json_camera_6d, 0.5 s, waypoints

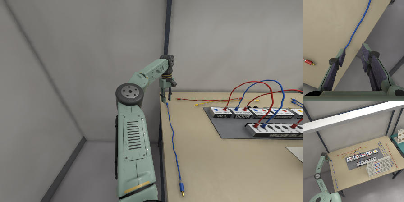R 104 -14 724, 6 88 47, -88 28 -40, 40. Base. Camera 516, 0 -82 -57
{"arm": {"position": [0.104, -0.014, 0.724], "rotation": [0.478, 0.390, -0.787, -0.876, 0.275, -0.396], "gripper": 0.040}, "base": [0.000, 0.000, 0.000]}

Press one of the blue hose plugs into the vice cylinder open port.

{"arm": {"position": [0.118, -0.031, 0.778], "rotation": [0.098, 0.681, -0.726, -0.995, 0.061, -0.077], "gripper": 0.040}, "base": [0.000, 0.000, 0.000]}
